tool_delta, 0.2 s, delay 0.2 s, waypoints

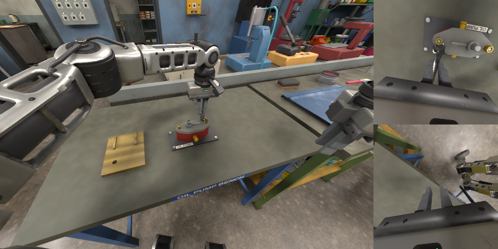R 343 249 190, 0 100 0, -38 0 -92, 20. L 58 311 411, 0 100 0, -98 0 -21, 13. Base. Head 7 43. Camera 392, 0 69 73, 100 0 0

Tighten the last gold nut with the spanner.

R500500500500500499500 L501492500501500511487 B500500500
